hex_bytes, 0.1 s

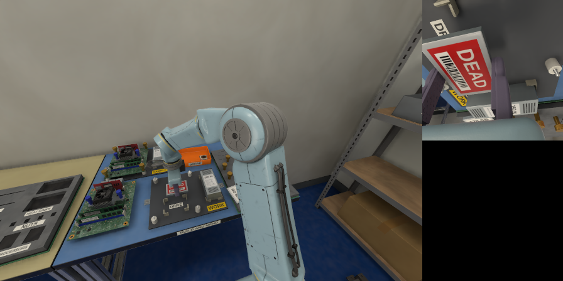R -144 473 441, 0 100 0, -27 0 96, 56. Camera 527, 0 53 85, 100 0 0

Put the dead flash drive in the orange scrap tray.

7989387D88007FF8084FB
